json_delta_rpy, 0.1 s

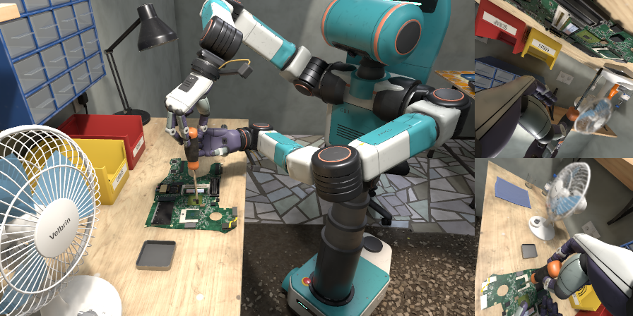R 569 -137 1114, 0 -2 -100, 100 1 0, 25, tips 14 24 121, 23 63 123, 7 67 123, -8 28 64, -17 31 57. L 519 -169 1039, 82 46 35, -54 82 17, 46, tips 15 -17 122, 21 -78 123, 4 -78 123, -13 -78 120, -27 -80 107. Camera 917 402 1455, -57 -63 -53, -74 67 0

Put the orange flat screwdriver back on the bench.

{"right": {"grip": 0.11}, "left": {"position": {"x": 2.3, "y": 1.4, "z": 1.2}}}
